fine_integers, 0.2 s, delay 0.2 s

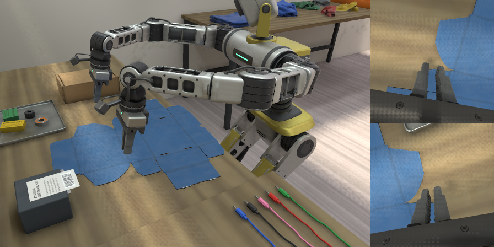R 596 -197 93, 21 0 -98, 0 -100 0, 8. L 582 174 109, 18 0 -98, 0 -100 0, 13. Base. Camera 731 882 607, -36 -78 -51, -91 41 1
59591,-19739,9277,31216,31,3342,815,58160,17407,10886,31247,75,2896,1303,0,0,0

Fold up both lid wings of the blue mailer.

63772,-19809,3463,31130,28,4026,15,63333,18851,3977,31163,87,3955,0,2,-1,0
